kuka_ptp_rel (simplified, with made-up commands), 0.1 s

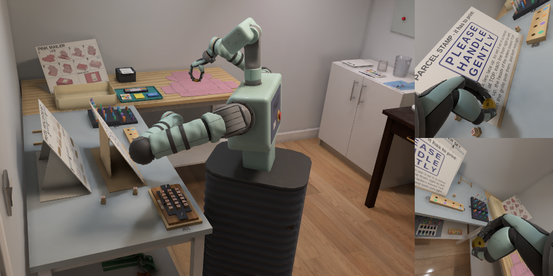R joints 7 76 30 126 111 -110 66, 396 -405 302, 0 0 -100, 100 -1 0, 18, tips 12 22 105, 19 54 105, 5 53 105. L joints 67 47 -73 128 74 -121 143, 422 103 108, 0 0 -100, -98 -18 0, 18, tips 14 -23 104, 21 -54 105, 6 -54 105. Torso joints 248. Base. Camera -231 1514 970, 25 -86 -44, -95 -30 5

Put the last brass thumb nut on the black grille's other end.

R: PTP_REL {A1 -0.05, A2 0.03, A3 0.07, A4 0.09, A5 0.04, A6 -0.02, A7 0.08}
R: GRIP(3.2)
L: PTP_REL {A1 -0.02, A2 0.05, A3 0.00, A4 0.09, A5 -0.01, A6 -0.02, A7 0.04}
L: GRIP(3.3)
SET_base({forward -2.1, left 0.0, turn_left 1.10})
